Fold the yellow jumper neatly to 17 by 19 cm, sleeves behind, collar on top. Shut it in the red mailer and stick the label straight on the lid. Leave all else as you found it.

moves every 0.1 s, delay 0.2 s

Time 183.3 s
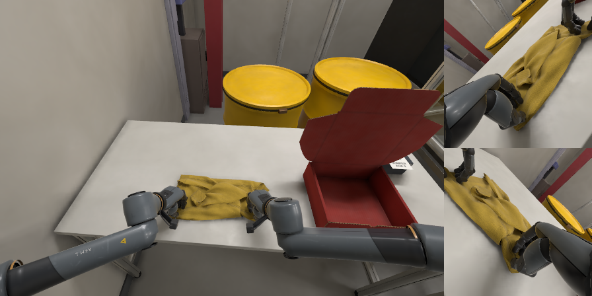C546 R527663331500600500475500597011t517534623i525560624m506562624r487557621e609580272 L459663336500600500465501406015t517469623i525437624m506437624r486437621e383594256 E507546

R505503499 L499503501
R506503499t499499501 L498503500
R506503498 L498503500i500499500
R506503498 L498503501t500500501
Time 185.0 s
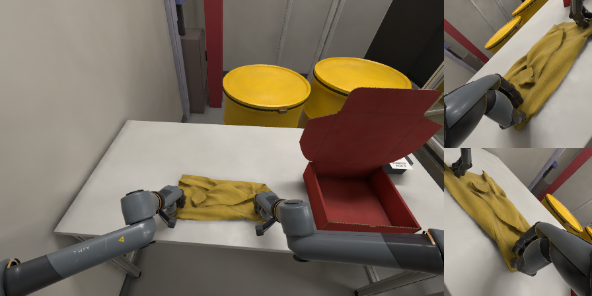C546 R532663329500600500475501597011t517533623i525561625m506562624r487557621e612577268 L458662336500600500465500406018t517470623i525436625m506436625r486436621e382593255 E507546

R500489500t500496500i500503500m500502500 L501488500
R499489500i500503500m500502500r500504500 L501489500i500499500m500499500r500498500
R499489500t500498500 L500490500
R499489500t500498500i500503500m500502500r500503500 L500491500t500501500i500498500m500498500r500498500
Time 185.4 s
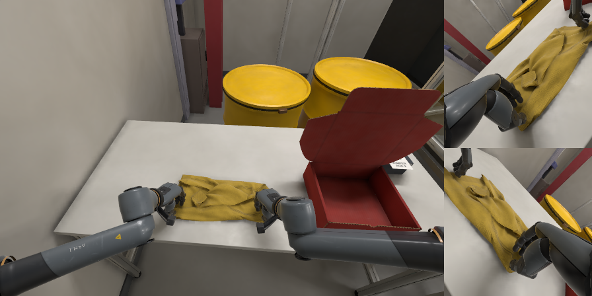C546 R532658329501600499475501597019t517529623i525564625m506565624r486565621e613575268 L458658336500600500465500406021t516472623i525435625m506435625r486434621e381591256 E507546

R499490500500498500500r500502500 L500494500502499500500i500499500
R498490500500496500500t500497500i500502500m500502500r500502500 L501496500504498499500t500502500i500498500m500498500
R498490500500494500500 L501498501507496498500i500499500m500499500
R498491499500492500500t500497500i500502500m500502500r500502500 L501498504509495498500i500498500m500499500r500499500
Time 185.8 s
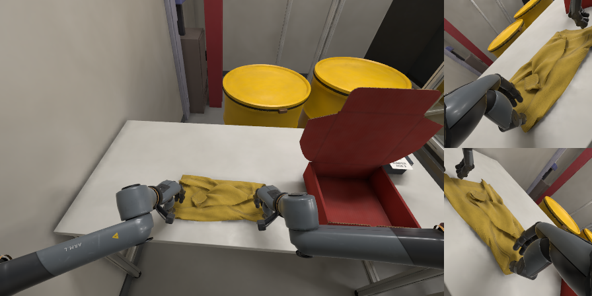C546 R531654329501600500472501596023t517527623i525567625m506567624r486567621e614572268 L458655336501600503466503406024t516473623i525433625m506433625r486433621e381590255 E507546

R496492499500491500500m500502500 L501498506510495498500i500499500m500499500
R495492499500491500500i500502500m500502500r500502500e501488504 L501499508510494498500t501502500i500499500m500498500r500498500
R495492498500491500500 L501500511510494498500i500499500m500499500
R495493498500492500500t500498500i500502500m500502500r500502500 L501499513510495498500m500499500r500498500
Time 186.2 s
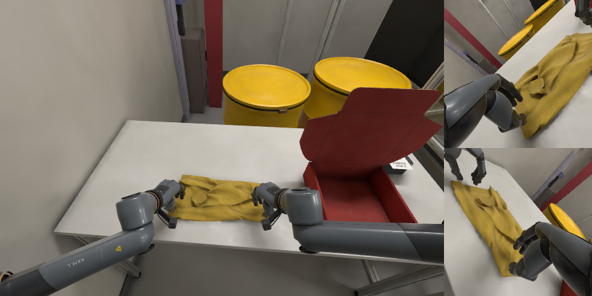C546 R530650329501600500460500592028t517524623i526569625m506569624r485569621e615567269 L459654339503599517474517405026t516474623i525431625m506431625r486432621e384596248 E507546

R494494498500492500500 L501500514509495498500i500499500m500499500
R494494498500492500500t500498500i500502500m500502500r500502500 L502500515509495498500t500501500i500499500
R494495497499492500500 L502500515509495498500i500499500m500499500
R494496498499493500500t500498500m500502500r500502500 L502500515508496498500t500502501i500498500m500499500r500499500e514514497
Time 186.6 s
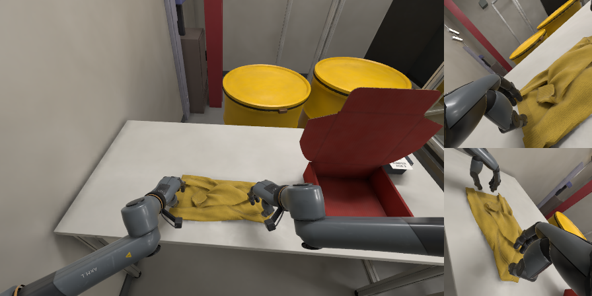C546 R528647328501600500449500586032t517523623i526571625m506571624r485571621e615564270 L459654345504595530482531407029t517476623i526430625m506430625r485430621e390604244 E507546

R493496498500493500500i500501500r500501500 L501500516508496499500i500499500m500499500e513512499
R493497498500494500500i500501500r500501500 L501500516508496499500i500499500m500499500r500499500
R494497498500494500500 L501500514507496498500m500499500
R495498498500495500500 L502500512506497498500
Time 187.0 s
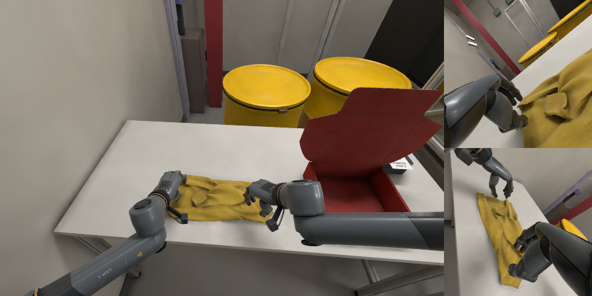C546 R525645327501600500441501580035t516521623i526572625m506573624r485573621e614562272 L460654352504591542488542410032t517478624i526429625m506429625r485429621e396610243 E507546

R497499498 L501500507
R499500499500499501500
hold
R500500500500500500500 L500500500
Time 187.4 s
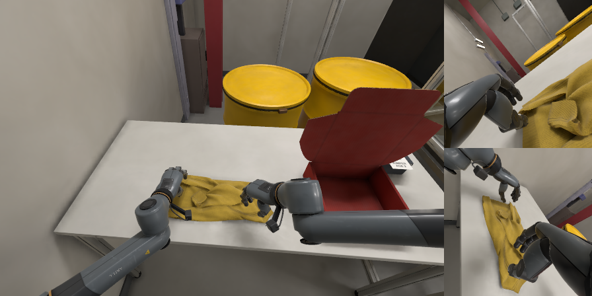C546 R523645326500600500437500577035t516521623i526573625m506573624r485573621e614561273 L461654356505589546491547412033t517478624i526429625m506428625r485429621e400612243 E507546

hold
L502501503499500500500
L503503505498500500500t500501500i500499500m500499500r500499500
L504504506497500501500
L504505507497500501500
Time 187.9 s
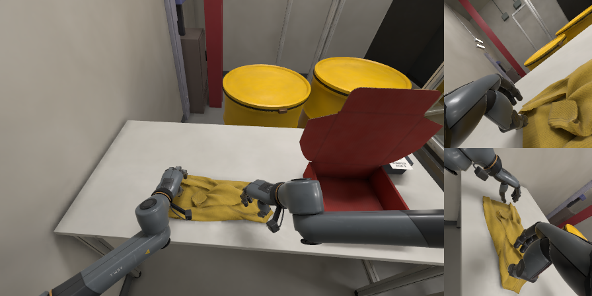C546 R523645326500600500437500577035t516521623i526573625m506573624r485573621e614561273 L461654357505589546491546412033t517478624i526429625m506428625r485429621e400613245 E507546

L504505507496500500500
L504506507496500500500
L503506507496500501500
L502506506496500500500
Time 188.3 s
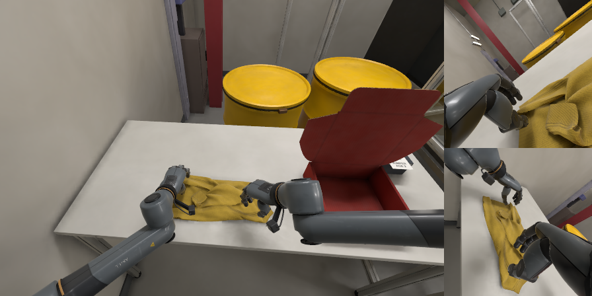C546 R523645326500600500437500577035t516521623i526573625m506573624r485573621e614561273 L463656360504591541491541409035t517479624i526428625m506427625r485428622e401613250 E507546

L502506505497500500500
L501506504498500500500
L501505503498500500500
L501504502498500500500
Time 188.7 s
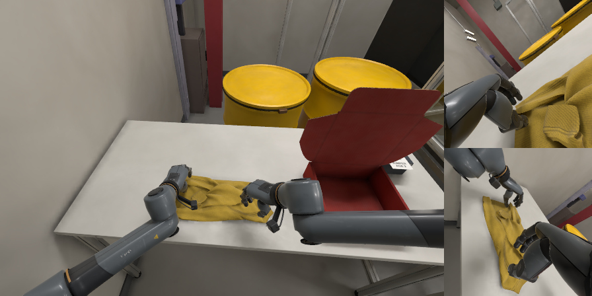C546 R523645326500600500437500577035t516521623i526573625m506573624r485573621e614561273 L464659362503593536491537407035t517479624i526428625m506427625r485428622e402613253 E507546

hold
hold
hold
Lt500498500i500502500m500502500r500502499
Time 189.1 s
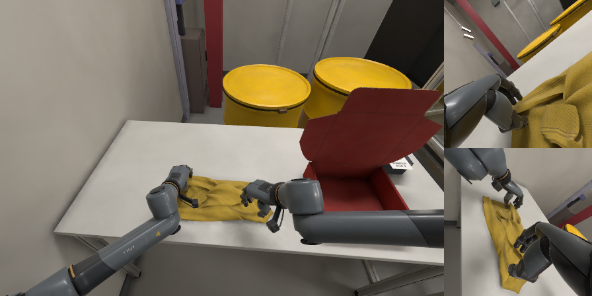C546 R523645326500600500437500577035t516521623i526573625m506573624r485573621e614561273 L464660363503594534491535407034t517479624i526428625m506428625r485428621e403613254 E507546

hold
L500500501r500505500
Lt500493499i500502500m500502500r501506500
L500500500t500497500i500502500m500503500r500501500
Lt500495499i500503500r500504500
Lt500492498i500505499m500503499r500503500
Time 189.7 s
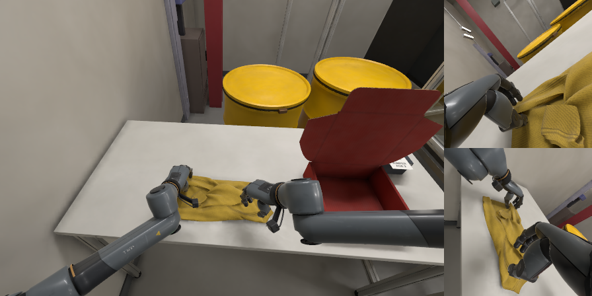C546 R523645326500600500437500577035t516521623i526573625m506573624r485573621e614561273 L464661363503594534491535407026t517473624i526431625m506431625r486433621e403613255 E507546

Lt499500500i500501500m500501500r500502500
Lt500496499i500502499m500502499r500503500
Lt500503501i500500501m500502500r500499500
Lt501498500i500501500m500501500r500503500
Lt501493498i500504499m500502499
Lt501487496i499508498m500504499r500503500
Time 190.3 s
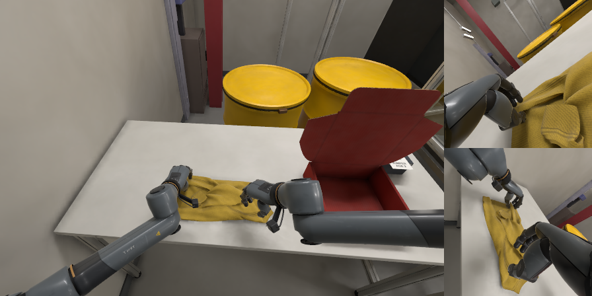C546 R523645326500600500437500577035t516521623i526573625m506573624r485573621e614561273 L464661363503594534491535407020t517470623i525434625m506434624r486436621e403613254 E507546

Lt501491498i500506499r500502500
Lt500493498i500504499
Lt500495499i500503499m500502500r500502500
Lt500495499i500504499m500502500r500502500
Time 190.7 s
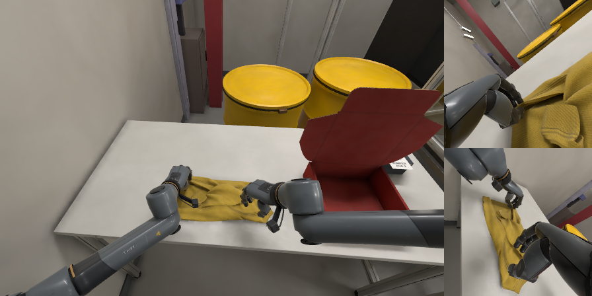C546 R523645326500600500437500577035t516521623i526573625m506573624r485573621e614561273 L464661363503594534491535407004t518459620i525441623m506438623r486439621e403613254 E507546

hold
Lt501496499m500503500r500502500
Lt501495498i500504499r500502500
Li500505499m500503499r500502500
Lr500502500
Lt500494498
Li500505498
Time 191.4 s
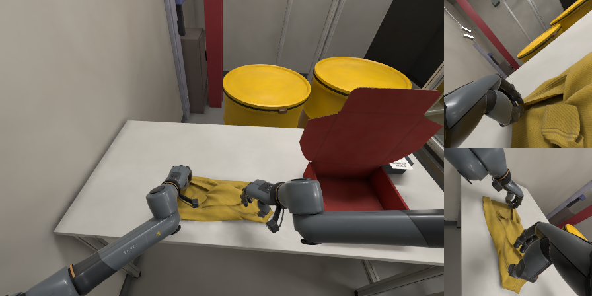C546 R523645326500600500437500577035t516521623i526573625m506573624r485573621e614561273 L464661363503594534491535407000t518458620i525442624m506441623r487444621e403614254 E507546

Lm500502500
Li500506498
Lt501494498
Lr500501500
Lt501493498m500502499
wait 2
L500499499
L499497497501500500500i499507498m500503499
L499496496503500500500r500501500
L499496495504500500500
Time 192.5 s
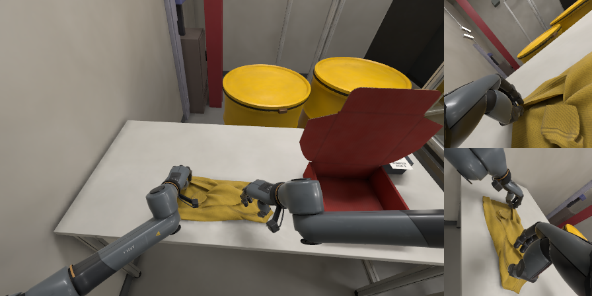C546 R523645326500600500437500577035t516521623i526573625m506573624r485573621e614561273 L464660362503594535491535407000t518457621i525441624m506442623r487445621e402613254 E507546

L500497494504500500500t501492497
L500497493504500500500
L499499492504500500500e499500490
L499500492504500499500
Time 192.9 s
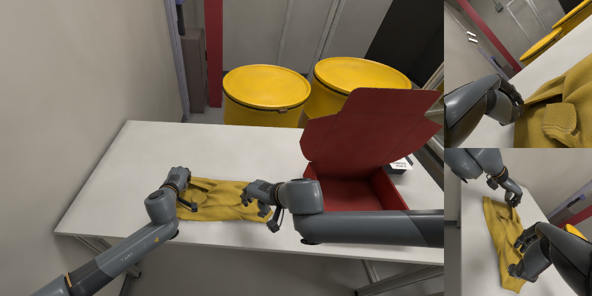C546 R523645326500600500437500577035t516521623i526573625m506573624r485573621e614561273 L463658360503591540491540409000t518457621i525442624m506443623r487446621e403614249 E507546

L499501492504500499500
L499501493504500499500
L499502493504500500500
L499502493503500500500
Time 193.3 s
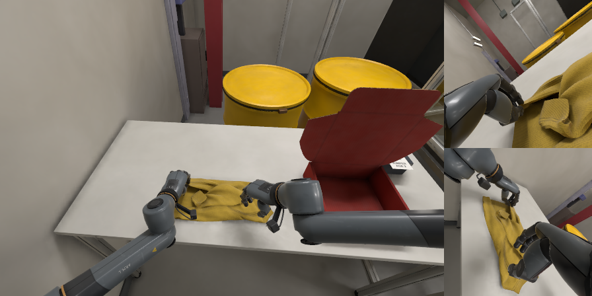C546 R523645326500600500437500577035t516521623i526573625m506573624r485573621e614561273 L463659357504589546491546412000t518457621i525442624m506443623r487446621e403615244 E507546

L499502493503500500500
L499502495
hold
hold
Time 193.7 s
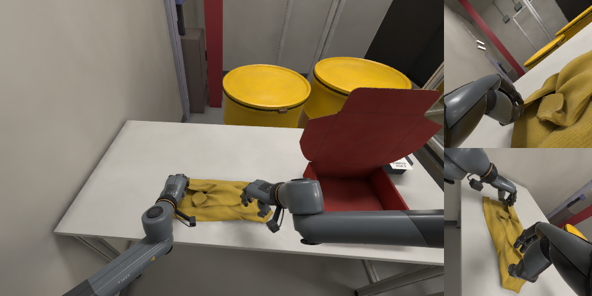C546 R523645326500600500437500577035t516521623i526573625m506573624r485573621e614561273 L463659354504587549491549413000t518457621i525442624m506443623r487446621e404615240 E507546

L500500500
hold
Rt500498500i500502500m500502500r500502500
R499499501500498500500 Lt501493498
R498499501500496500500t500497500i500503500m500503500r500503500 L500499500501500500500t501494498
R497499501500496500500 Lt500497499i500505499m500501500r500499500
R496499501500495500500t500497500i500502500m500502500r500502500 L500500499t500505501i500500499m500498501r500495500
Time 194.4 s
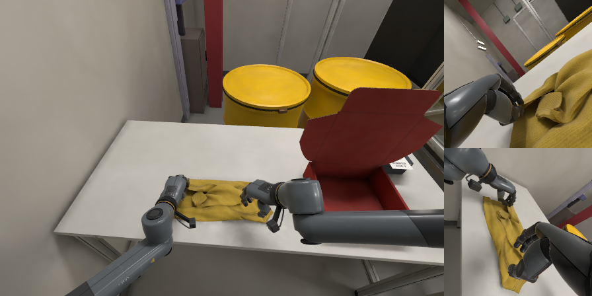C546 R523645327500600500435500576038t516520623i526574625m506575624r485575621e614561273 L463660354504587549491549414000t518457621i525442624m506443623r487446621e404615240 E507546

R496498502500495500500 Lt499513502i500495500m500494501r499492500
R496499503500495500500t500497501i500502500m500502500r500502500 Lt499510502i500496500m500496500r499494500
R495499503500495500500i500502500m500502500r500502500 L500500499t499513501i501491501m500492500r499491500
R495499503500494500500t501498500i500503500m500503500r500503500 L500499499t500505501i500497501m500497501r500496500
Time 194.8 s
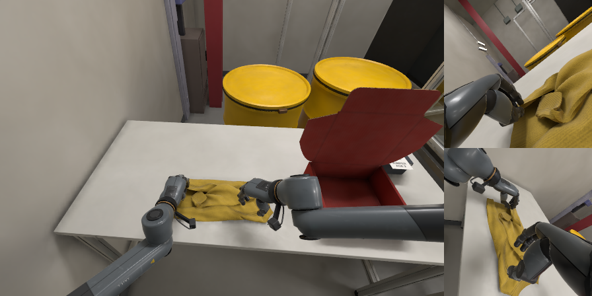C546 R521644327500600500430500572043t516517623i526577625m506577624r485577621e613559275 L463659354504587550491550414009t517464623i525440624m506439624r486440621e404615239 E507546

R494499503500494500500t501498500i500503500m500503500r500503500 L500498498499500500500t500508500i501493500m500493500r499492500
R494499504500494500500 L499497498498500500500t500502500i500498500m500498500r500498500
R494500504500494500500t500497500i500503500m500503500r500503500 L499493497497500500500t500506500i501494500m500494500r499494500
R493499504500494500500m500502500 L498489496497500500500t500502500i500498500m500498500r500498500
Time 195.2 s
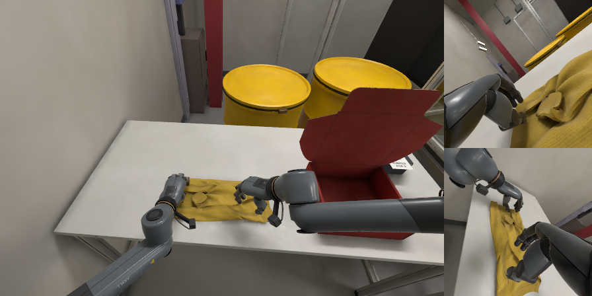C546 R519644329500600500424500565049t517514624i527580625m506580625r484580621e611557279 L463659353504587549491549413024t517474624i525433625m506433625r486433621e404615239 E507546

R493499504500494500500t500496500i500503500m500503500r500503500 L497486494497500500500t500505500i500495500m500495500r500495500
R493500505500494500500 L497484493496500500500t500502500i500499500m500499500r500498500
R492500505500493500500t500496500i500504500m500504500r500504500 L496482493496500500500t500504500i500496500m500496500r500496500
R492500505500493500500t500498500i500502500m500502500r500502500 L496482493496500500500i500498500m500498500r500498500e485489503
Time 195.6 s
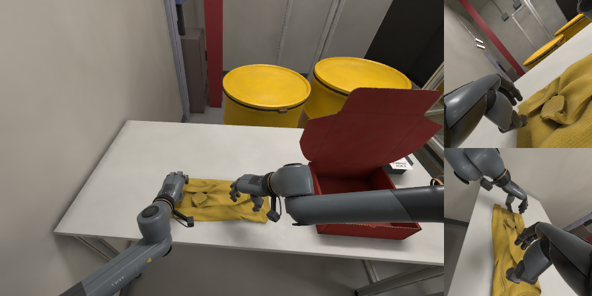C546 R516644330500600500418500558055t517511624i527583625m506583624r484583621e608555282 L462654351505589545491545411033t516478623i526429625m506429624r485428621e399612239 E507546

R491500505500493500500t500496500i500504500m500504500r500504500 L495485493496501501500t500503500i500497500m500497500r500497500e484487504
R490500507500492500500i500502500m500502500r500502500 L495486493496503501500i500498500m500498500
R489500508500491500500t500495500i500505500m500505500r500505500e482484517 L495486494495504501500e491491502
R488501509500491500500t500497500i500502500m500502500r500502500e478482518 L494487494495504501500t500501500i500499500m500499500r500499500e483484506
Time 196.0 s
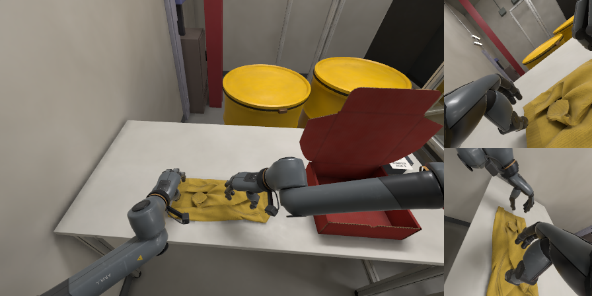C546 R513644333500600500413500549062t517508624i527586625m506586624r484586621e603551288 L460647348505592540490540409039t516481623i526426625m506426625r485425621e393607241 E507546

R487502510500492500500t500495500i500505500m500505500r500505500e474483519 L493487494495504501500
R486503511500492500500t500497500i500503500m500503500r500503500 L492488495495504501500t501501500i500499500m500499500r500499500
R486503510500491500500t500495500i501505500m500506500r499506500 L492488495495504501500
R486504509500491500500t500497500i500503500m500503500r500503500 L491488494495504502500t500501500i500499500m500499500r500499500
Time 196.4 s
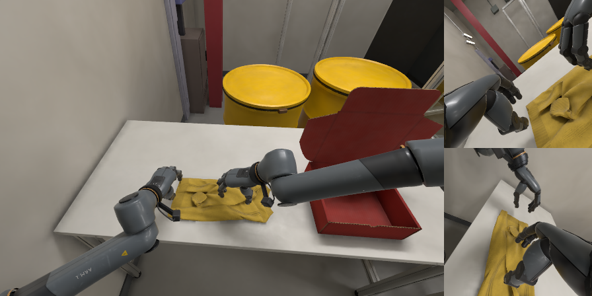C546 R507645337500600500407500537071t517503624i528590625m506591625r484591621e592543296 L457641345505594533484533407041t516482623i526424625m506424625r485424621e386599243 E507546

R486505506500491501500t500495500i500505500m500505500r500505500 L491488493495504502500t500501500
R490504507500492500500t500497500i500503500m500503500r500503500 L490489494495504501500t500501500i500499500m500499500
R494503508501493499500t500495500i500504500m500505500r500505500 L490489495495503501500t500501500
R496503506500493499500t500497500m500503500r500503500 L490490495496503501500t500501500r500499500
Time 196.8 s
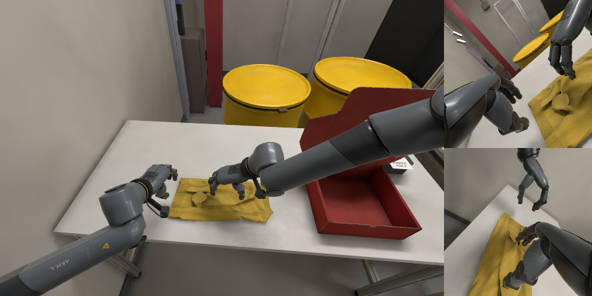C546 R501647340499600500403499524081t517498624i528596625m506596625r483596621e569529304 L453636342505597525478526406043t517483623i526424625m506423625r485423621e379589245 E507546

R498505502500495500500t500497500i500503500m500503500r500503500 L491490495496504501500
R498505501500497500500t500498500i500503500m500502500r500502500 L490490495495504501500t500501500i500499500m500499500
R498506501500497500500i500502500m500502500 L490491495495503501500
R498507501500497500500t500498500i500501500m500502500r500502500 L489492495496503501500t500501500r500499500e491469501
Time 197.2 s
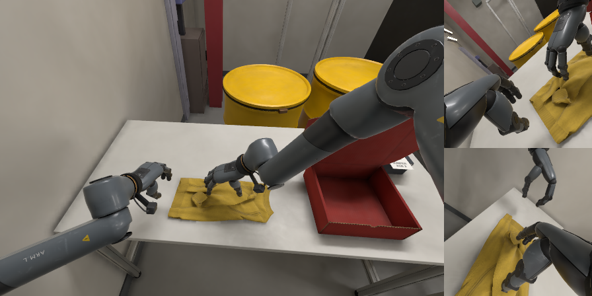C546 R500648343500600500401500516089t516493624i528600625m506600625r483600621e559527305 L449632340505598519472519406044t517483623i526423625m506423625r485422621e374578246 E507546

R498508500500498500500e502510503 L489492495496503501500
R498508500500498500500i500501500m500502500r500502500e505512503 L489493496496503501500t500501500
R500507501e501509502 L490493496497503501500
R501507500500498500500 L492494496497503501500
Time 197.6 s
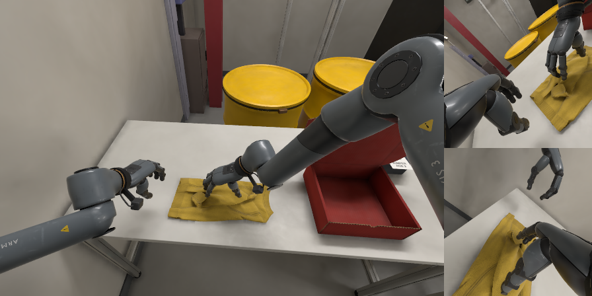C546 R499652343500600500401500512094t516491623i529601625m506602625r482602621e558531306 L444629338504599512468513406046t517484623i526422625m506422625r485422621e371565246 E507546

R500504500 L495496497
hold
hold
hold
